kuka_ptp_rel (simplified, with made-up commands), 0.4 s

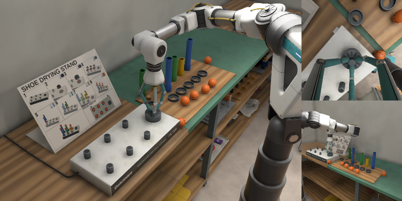R joints 56 66 -65 108 -104 86 69, 434 -283 923, 1 3 -100, -87 49 1, 15, tips 0 -14 198, 13 7 198, -11 7 199. Torso joints 440. Base. Camera 578 773 1742, -10 -80 -58, -99 12 1

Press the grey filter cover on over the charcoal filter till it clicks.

PTP_REL {A1 -0.79, A2 -0.33, A3 -0.34, A4 -0.91, A5 -0.62, A6 -1.00, A7 -0.50}
GRIP(43.6)
SET_thumb({thumb_x -0.5, thumb_y 10.6, thumb_z -6.0})
SET_index({index_x -12.2, index_y -6.8, index_z -8.8})
SET_middle({middle_x 12.1, middle_y -5.7, middle_z -9.1})
